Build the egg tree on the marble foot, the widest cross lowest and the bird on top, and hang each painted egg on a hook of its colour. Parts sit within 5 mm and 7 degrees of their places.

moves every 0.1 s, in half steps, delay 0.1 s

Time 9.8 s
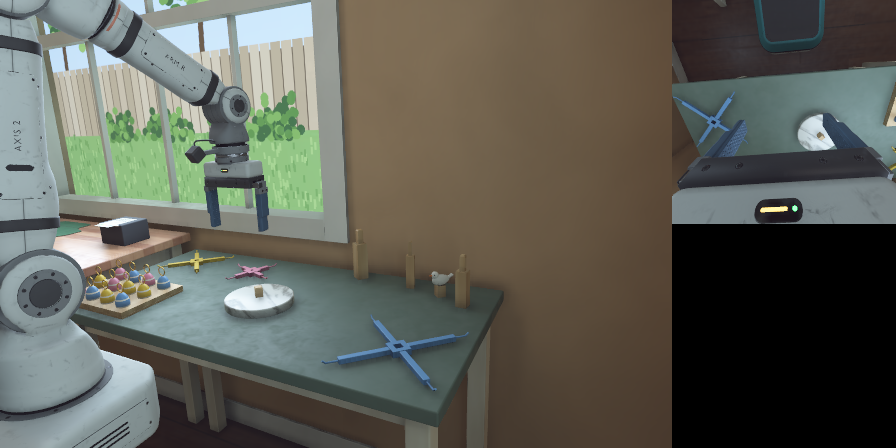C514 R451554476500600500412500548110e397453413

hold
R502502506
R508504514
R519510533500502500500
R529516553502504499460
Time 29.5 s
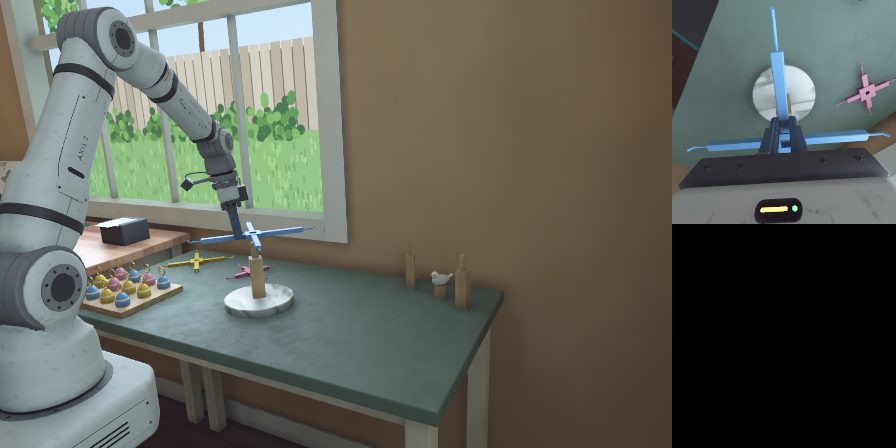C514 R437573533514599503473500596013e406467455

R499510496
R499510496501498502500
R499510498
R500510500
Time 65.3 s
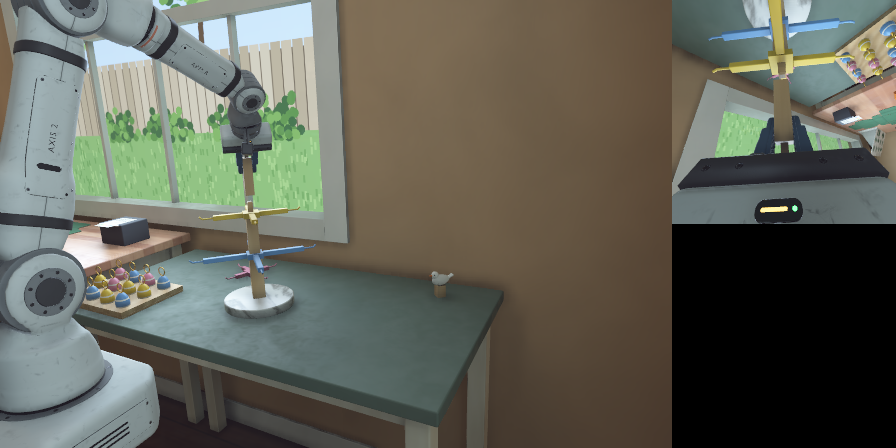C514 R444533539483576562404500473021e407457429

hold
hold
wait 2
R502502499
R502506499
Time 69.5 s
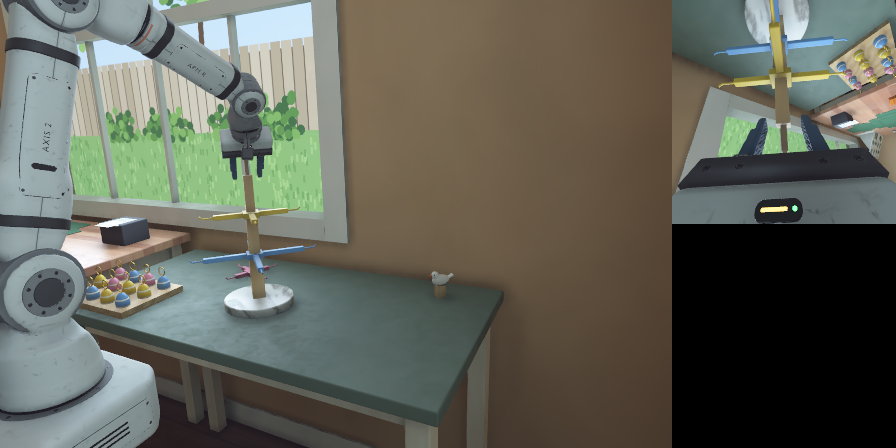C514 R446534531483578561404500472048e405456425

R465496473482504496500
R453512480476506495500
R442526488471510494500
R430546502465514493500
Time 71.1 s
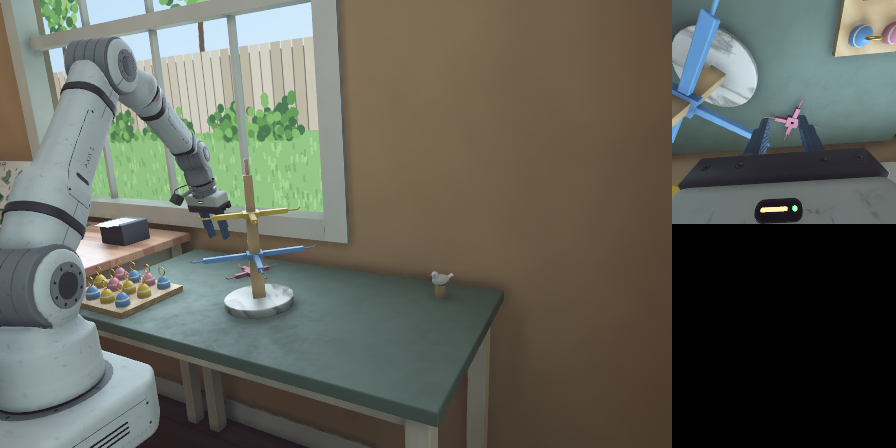C514 R418582563514596523414501552040e399478471

R510588577513534490500
R509572566510530490500
R508556551508524491500
R506536535508516494500
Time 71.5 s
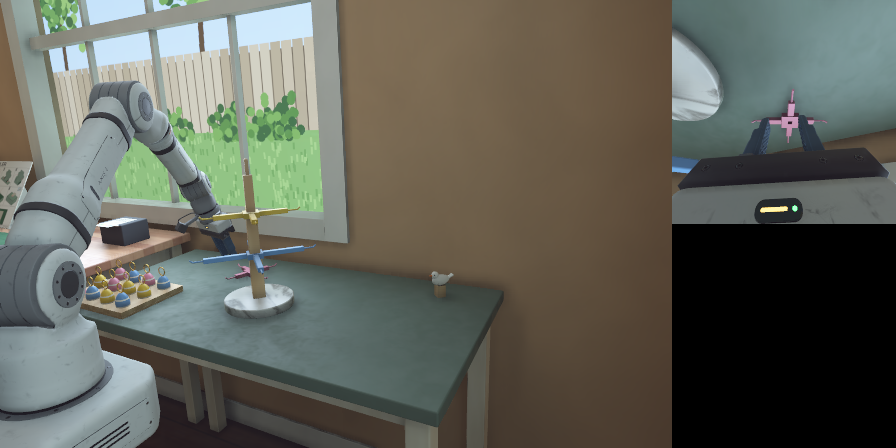C514 R419601579526593525430501571040e398495487

R505522521505508496500
R503510510
hold
hold
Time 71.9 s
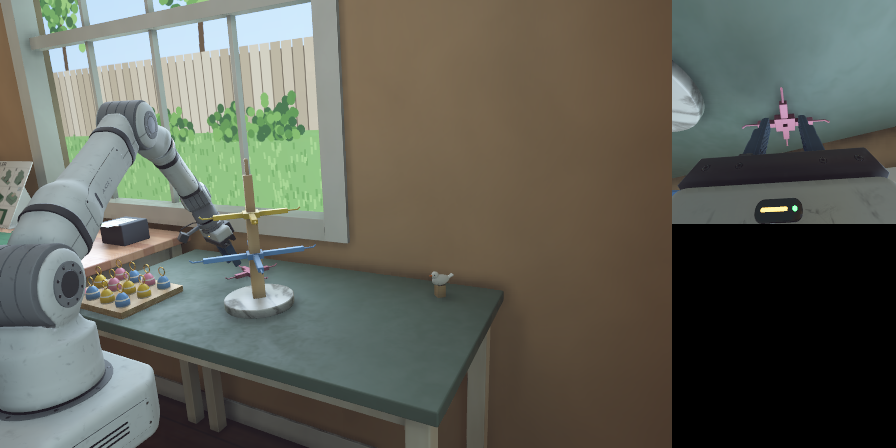C514 R420607584531592526436501576040e397502492

hold
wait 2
R504508502501502502500
R509518506
R517534510
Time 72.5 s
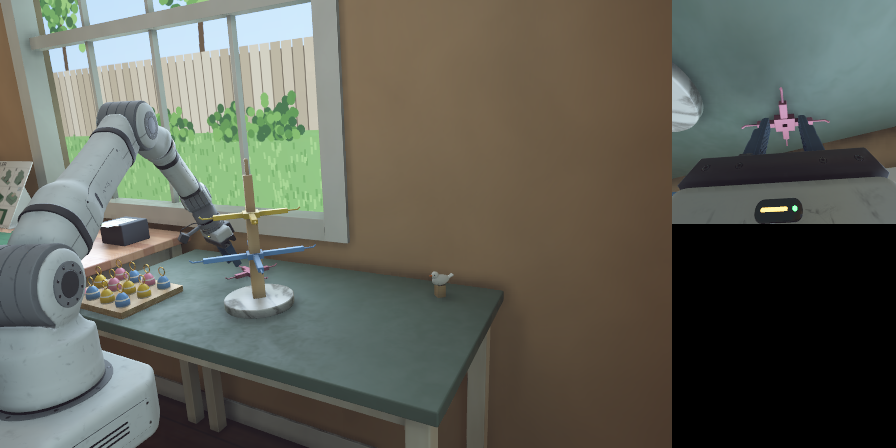C514 R420607584531591526436500577040e397503492

R521544515
R517540513
R510526507
R504512502
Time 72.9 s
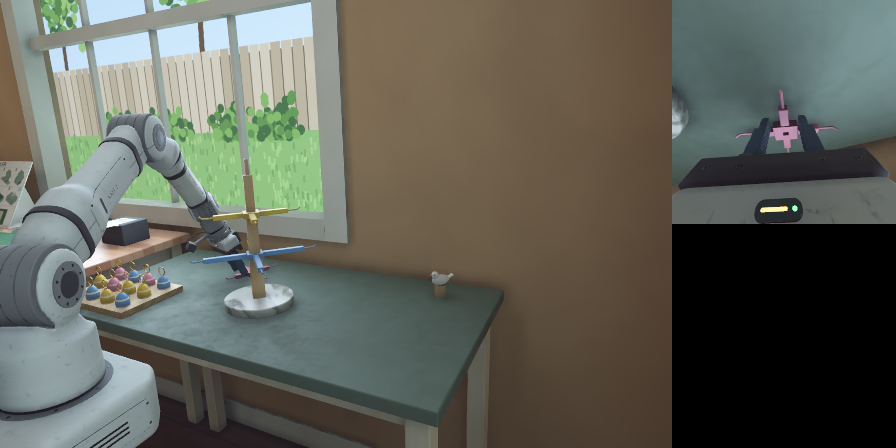C514 R424615587531592526436500577040e399509495

hold
hold
R500498500502500499468
hold
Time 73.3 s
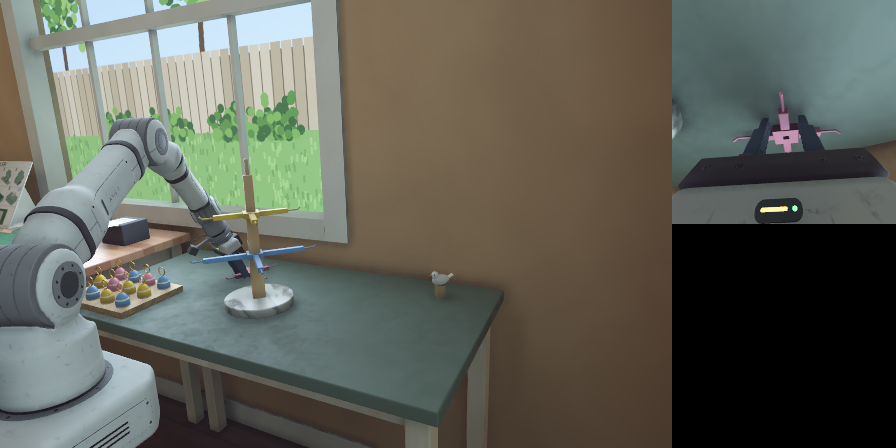C514 R425617587531592526436500577040e399511496

R500498500500500500500
hold
hold
hold
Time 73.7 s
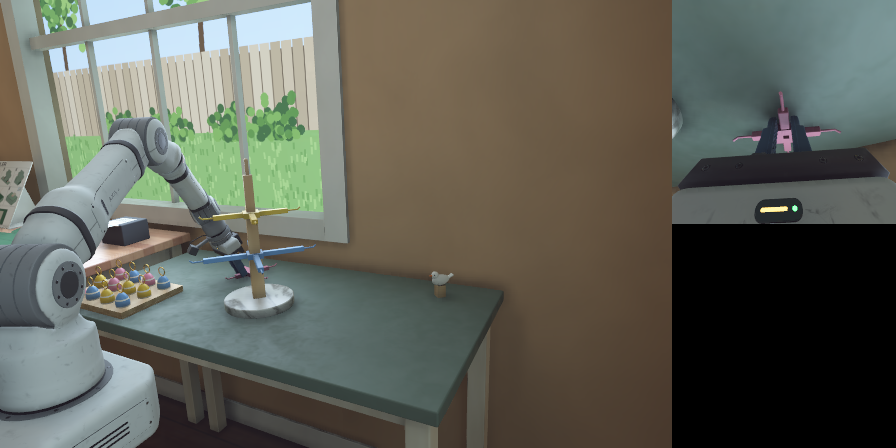C514 R425616587531591526436500577014e399511496

hold
hold
R499488498500500500495
R498476497
R487458490498502501500
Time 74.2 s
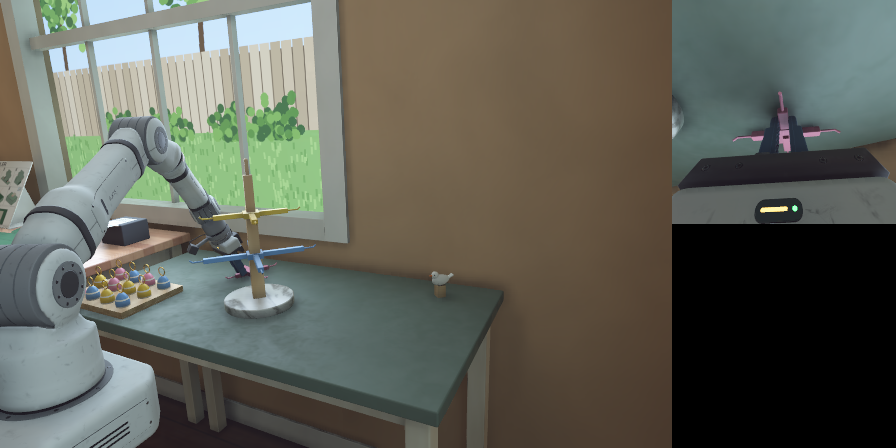C514 R425615587531591526436500577013e399510495

R476446478495506504500
R460426463493508508500
R448412449491510512500
R440402442490512513500
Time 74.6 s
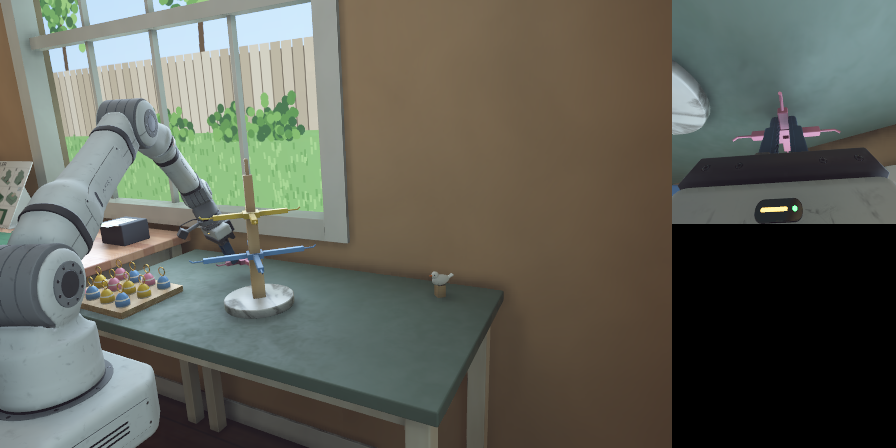C514 R419603581529593522439500580013e397501491

R439400438490514513500
R442398436491514514500
R447394432491514514500
R460388433491512514500
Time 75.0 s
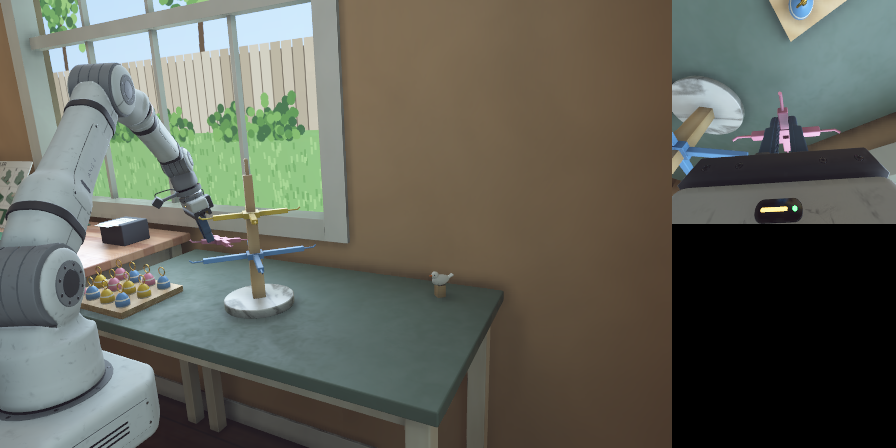C514 R406582568521597514447499585013e393485479

R477386435492512513500
R496384444494508509500
R506382448496506505500
R503382453
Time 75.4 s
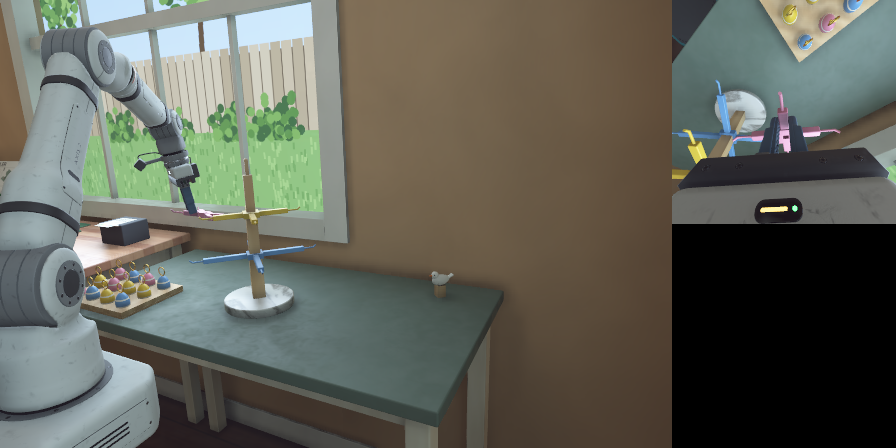C514 R403558556515599509453499588013e392472464

R496382454499504498500
R503394458501506494500
R523408458503508490500
R556422458505512486500
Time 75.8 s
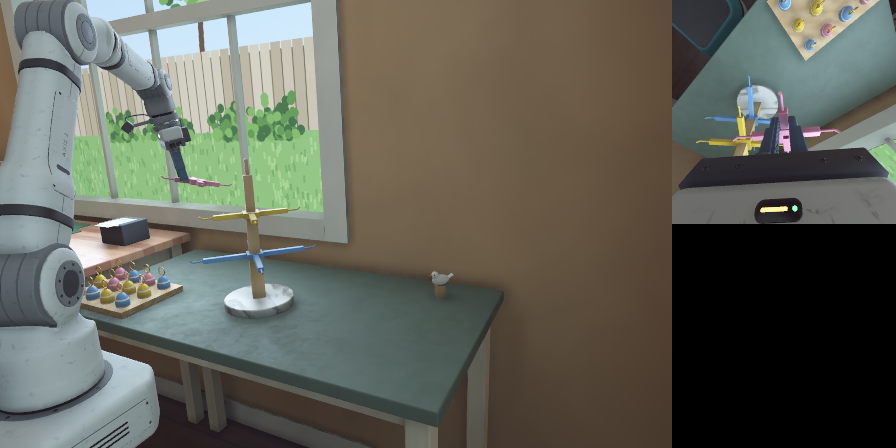C514 R403535546517598509456500590013e392464451

R582432457507514482500
R601444455506516481500
R608456458506516481500
R599472466504514482500
